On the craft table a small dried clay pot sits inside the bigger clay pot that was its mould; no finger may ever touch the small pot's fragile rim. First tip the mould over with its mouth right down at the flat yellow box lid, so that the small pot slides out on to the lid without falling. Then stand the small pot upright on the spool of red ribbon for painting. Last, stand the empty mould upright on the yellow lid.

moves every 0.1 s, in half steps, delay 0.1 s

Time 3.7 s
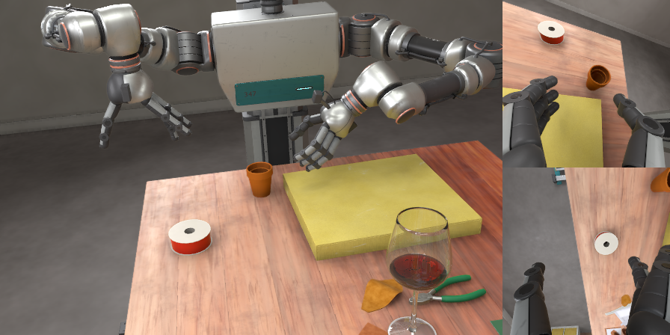C526 R431607513500600500600500505126t500424645i523603629m500574647r477603629e384562580 L517635543421562504490481598086t500553646i523449647m500449647r477449647e637606578

L472536513487528518500
L472538511487528518500
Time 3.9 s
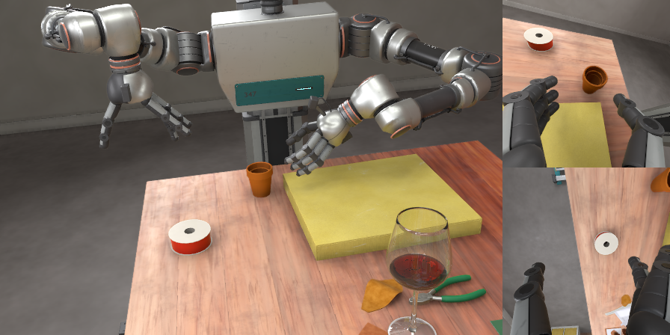C526 R431607513500600500600500505126t500424645i523603629m500574647r477603629e384562580 L514638545419558509499484599086t500553646i523449647m500449647r477449647e635613577

L475538510485528518500
L480530507488524515500
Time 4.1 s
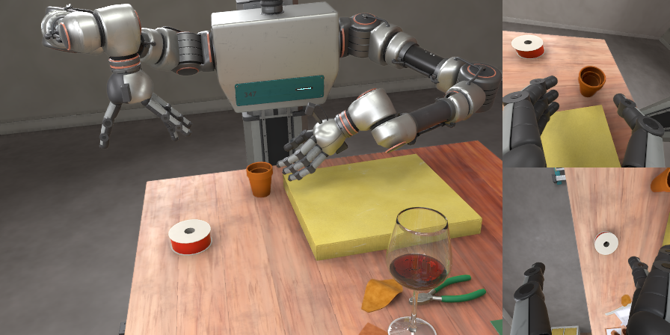C526 R431607513500600500600500505126t500424645i523603629m500574647r477603629e384562580 L510643546416551516514491599086t500553646i523449647m500449647r477449647e632621577

L485522505491520512500
L493514502495512507500
